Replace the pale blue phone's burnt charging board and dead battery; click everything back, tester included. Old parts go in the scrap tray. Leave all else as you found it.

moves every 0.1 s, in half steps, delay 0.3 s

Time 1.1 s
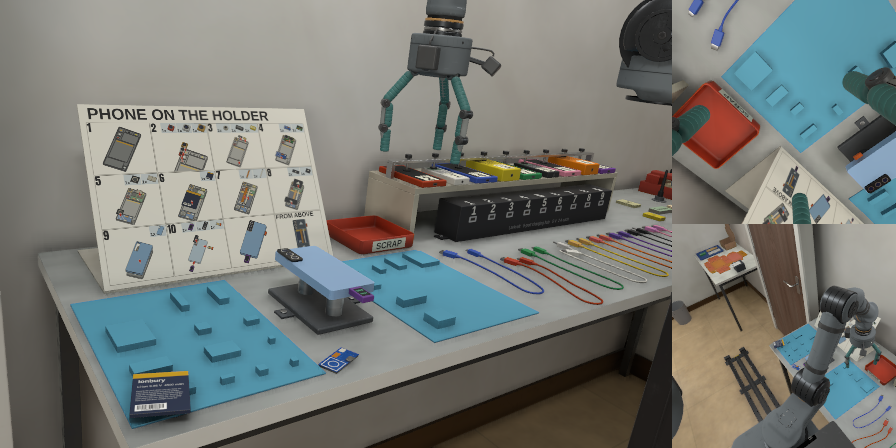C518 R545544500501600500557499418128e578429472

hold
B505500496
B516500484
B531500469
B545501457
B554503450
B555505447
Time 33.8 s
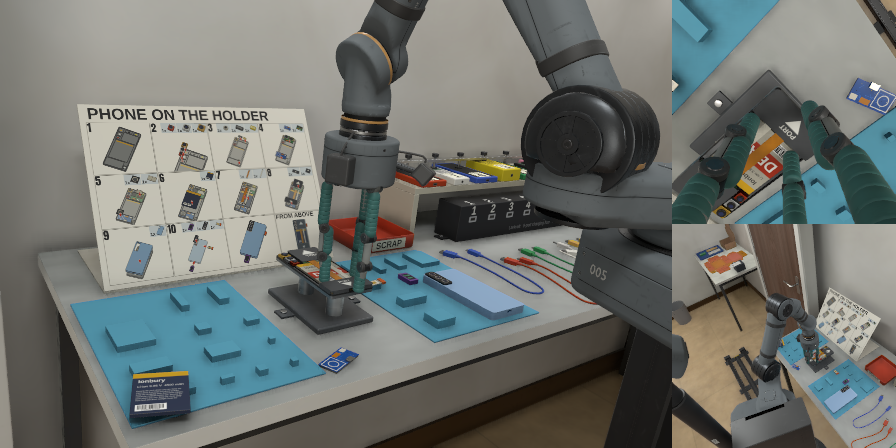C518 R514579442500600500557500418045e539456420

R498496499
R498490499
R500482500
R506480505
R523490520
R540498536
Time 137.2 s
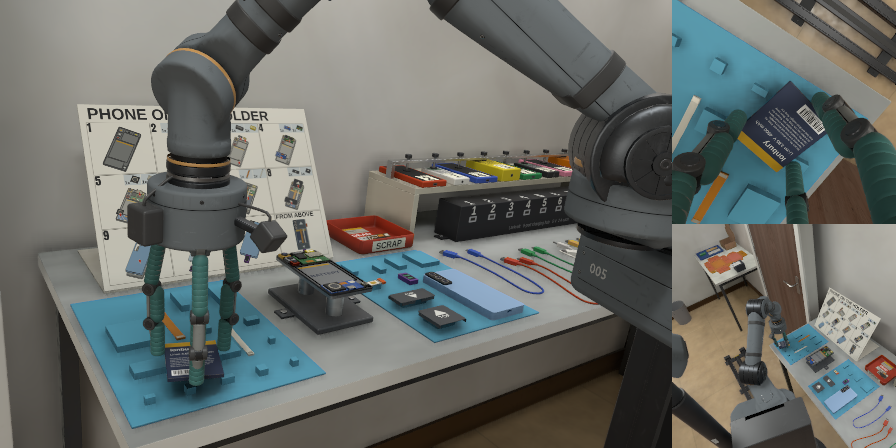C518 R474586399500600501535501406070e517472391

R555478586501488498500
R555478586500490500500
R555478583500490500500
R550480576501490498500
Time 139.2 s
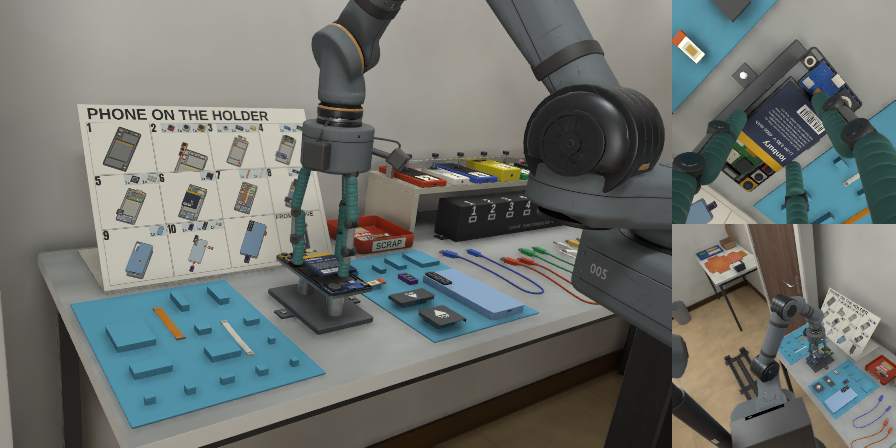C518 R507578451505600499556497418070e534461424

R495504496499502502500
R495504496496500502500
R496504499495500506500
R495504504496500505500
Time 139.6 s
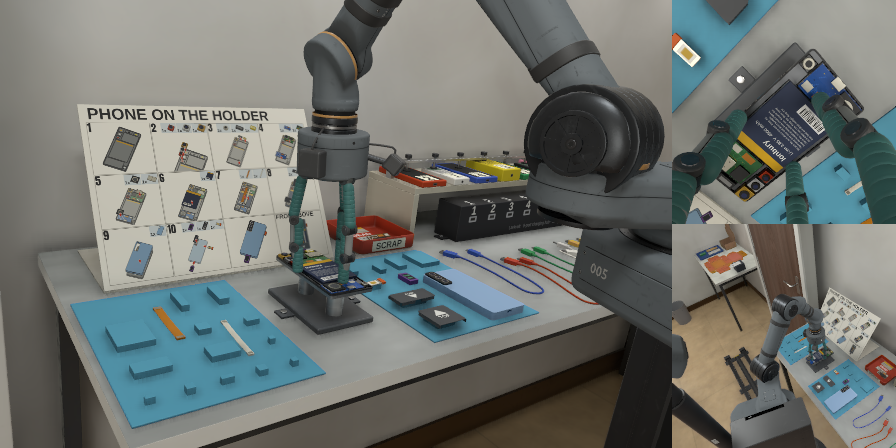C518 R507579451505600499556497417070e533462425

R492504507
R492504507503500502500
R492506507504500505510
R494506505504500505506
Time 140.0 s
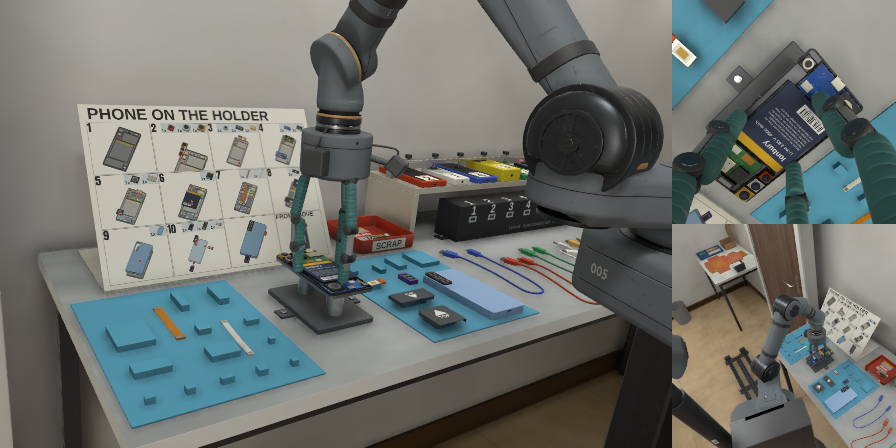C518 R507580451503600497556496417070e534462426

R496506505
hold
R500502500
R500498500
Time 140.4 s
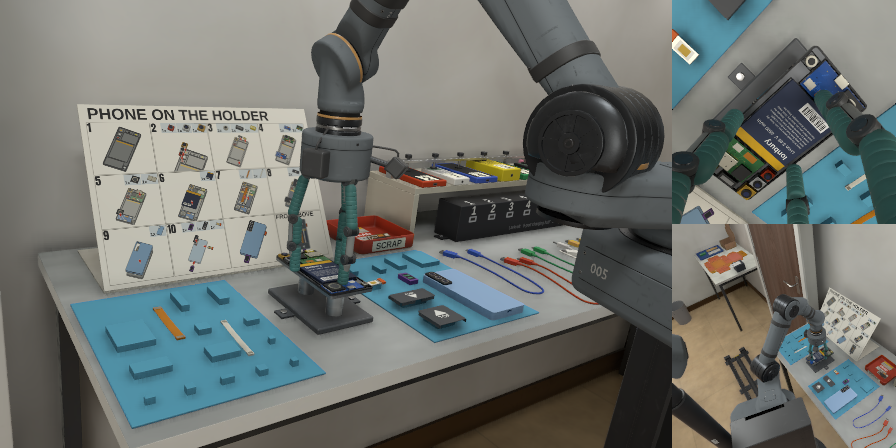C518 R507580451501600498556498417076e534462426

R500492500
R499486502
R499486502500500500480
R500492500
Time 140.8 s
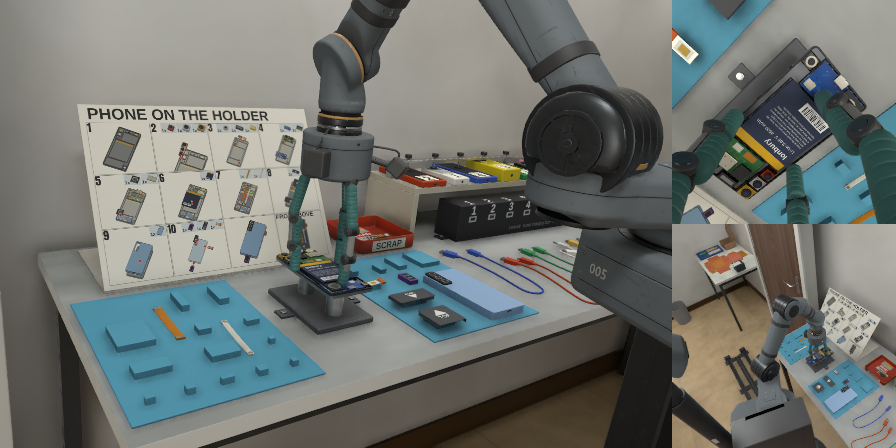C518 R507579451500600499556499417076e535461425

R500498500503498500500
R500506500
R500510500
R500514500
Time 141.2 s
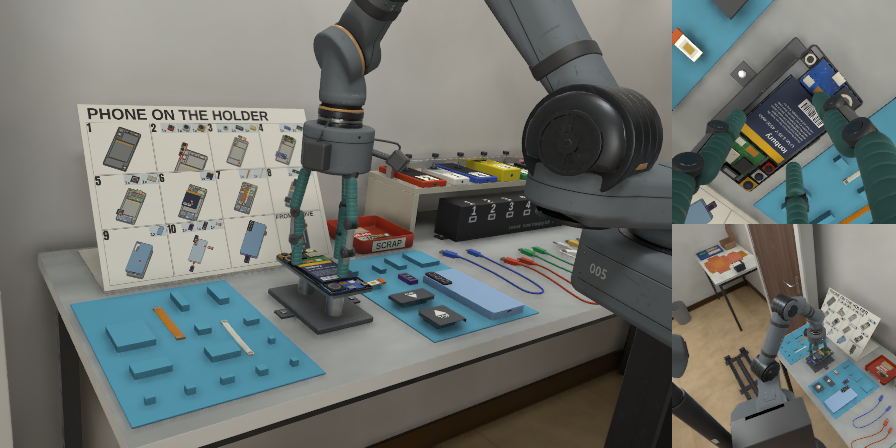C518 R507577451500600500557500418060e536460424

R500512500
R500512500
R499512502
hold
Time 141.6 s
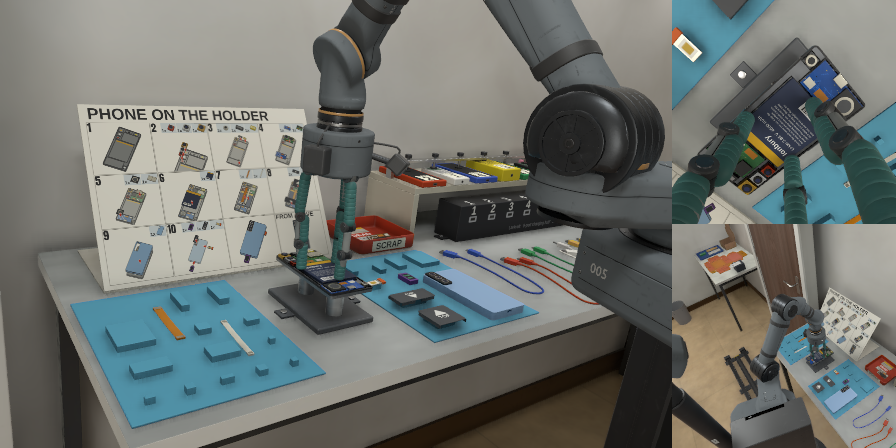C518 R507579451501600499557499418056e535461425

hold
R498502503503500502523
R498494503
R499486502502500501500
R501480498
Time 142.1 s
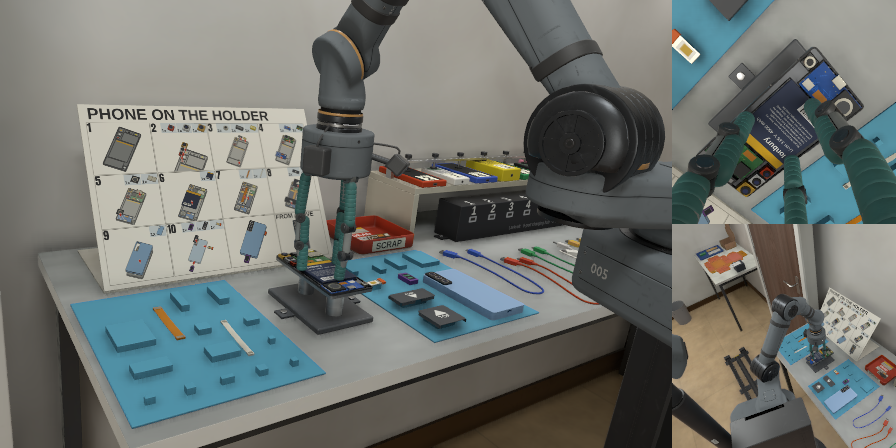C518 R507579451501600499557499418056e535461425

R500486500
hold
hold
hold
